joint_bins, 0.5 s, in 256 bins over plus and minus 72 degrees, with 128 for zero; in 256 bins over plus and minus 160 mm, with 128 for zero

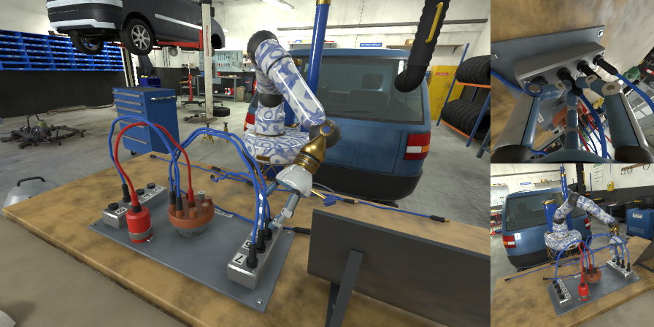R joints -7 56 39 93 89 -61 -55, 619 202 95, 55 -31 -78, 65 -42 63, 11, tips 0 -9 143, 14 7 145, -13 8 145. Torso joints 584. Base. Camera 1044 318 432, -84 -37 -39, -42 91 3

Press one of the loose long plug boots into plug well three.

129 128 131 128 128 126 127 28 128 123 128 131 129 129 125 129 129 128 128 128 128
